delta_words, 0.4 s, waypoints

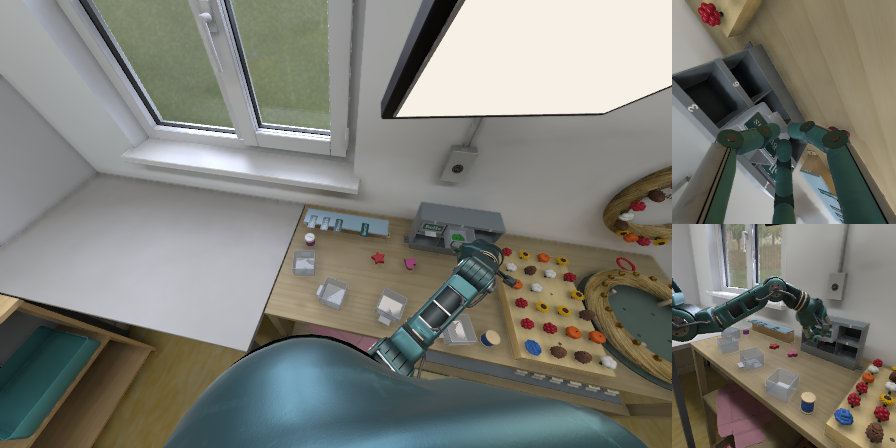R 389 625 381, 13 79 60, -93 31 -21, 11, tips 0 -14 152, 12 7 153, -12 7 153. Base. Camera 765, 0 78 62, 100 0 0

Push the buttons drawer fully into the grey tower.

R right 5 up 4 away 27 close 1t500500500i500500500m500500500 B500500500
